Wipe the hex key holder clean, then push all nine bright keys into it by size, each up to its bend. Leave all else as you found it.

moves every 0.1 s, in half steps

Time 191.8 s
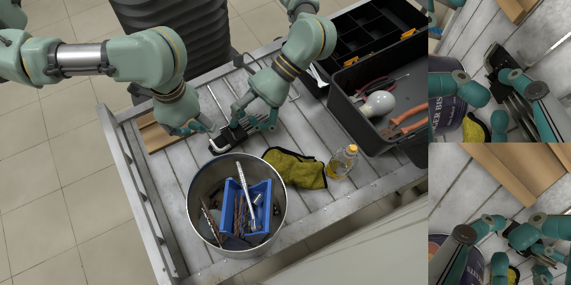C564 R469641328500600500578499563009t500500646i516509609m484510608e400578336 L497650334434561457472533590013t500506649i516490608m484491608e537633427

L489528491t500505503
L491526495502498496500t500505503
hold
hold
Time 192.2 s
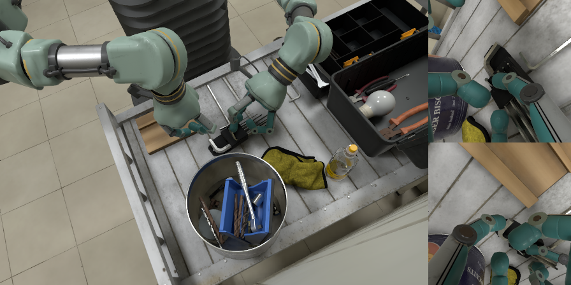C564 R469641327500600500578499563009t500500646i516509609m484510608e399578336 L495651333434562456472533590011t500498646i516490608m484491608e536634426

hold
hold
Lt500512506
R500500500 L500516500
R504506496501496492500 L500506502
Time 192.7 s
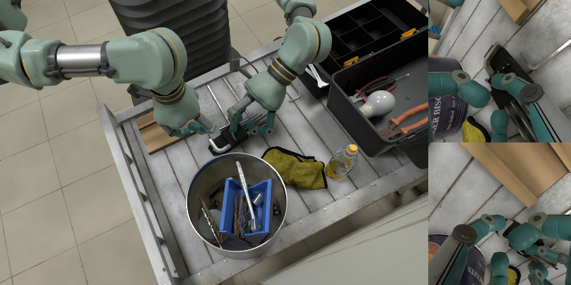C564 R469641327501600500578499563009t500500646i516509609m484510608e399578335 L495651333435562456472534590011t500498646i516490608m484491608e536634426

R509512491502492484500 L500496504t500513506
R515518484505488473500 L503492506
R520520482507486467500 L507490507t500512505
R522522478506484463500 L513492509
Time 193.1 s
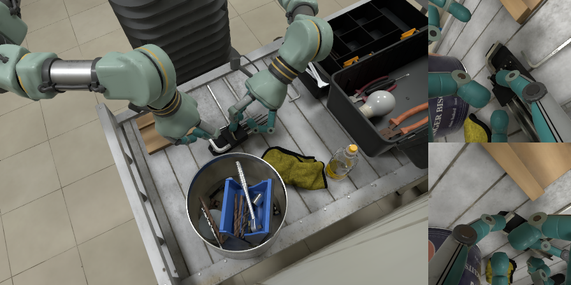C564 R473645324516599505572485568009t500500646i516509609m484510608e395583336 L496650333435563456472533590013t500505649i516490608m484491608e537633426

R522524478506484463500 L519496508
R522526476506484463500 L519504506t500504502
R522528478506484463500 L515512505t500503501
R518532482505488469500 L508518503t500502501
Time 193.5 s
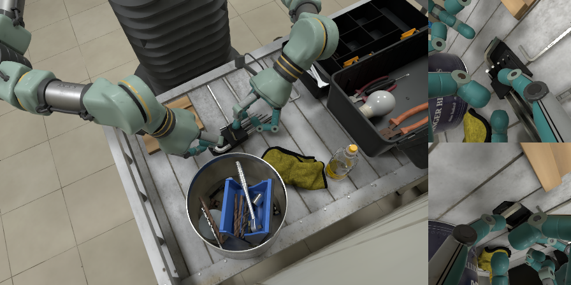C564 R477650320537592512560467573009t500500646i516509609m484510608e390592338 L498650334435562457472533590013t500506649i516490608m484491608e538633427

R513536487504492478500 L507524505t500501500
R510536495503496488500 L506526503t500501500
R508532499 L506528503t500501500
R511520505 L506530503505500491500t500502502
